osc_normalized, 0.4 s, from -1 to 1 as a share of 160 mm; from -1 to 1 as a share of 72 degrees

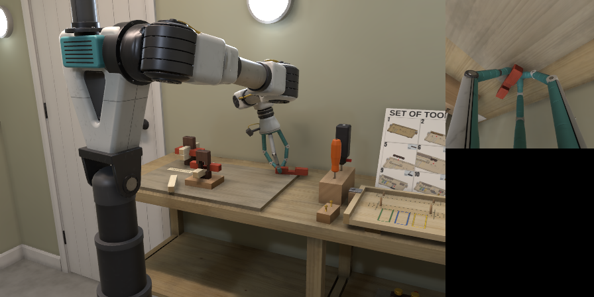R 704 -70 32, 12 -21 -97, 88 47 0, 12, tips 0 -27 198, 3 3 199, -4 3 199. Base. Camera -573 -801 505, 76 60 -26, 61 -79 -3

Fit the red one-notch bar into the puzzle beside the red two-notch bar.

[-0.076, -0.009, 0.195, -0.005, 0.000, 0.106, 0.58, 0.000, 0.000, 0.000, 0.000, 0.000, 0.000, 0.000, 0.000, 0.000, 0.000, 0.000, 0.000]
